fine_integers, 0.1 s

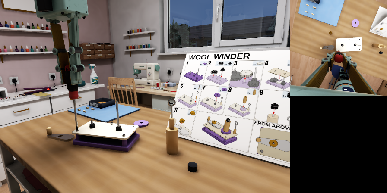R 577 171 217, 0 0 -100, 1 -100 0, 31. Base. Camera 208 -296 270, 84 49 -22, 50 -87 -4
57723,17109,21729,31397,159,9,3056,0,0,0

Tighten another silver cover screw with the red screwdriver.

57664,16970,21529,30900,-5576,12,0,-6,11,-2
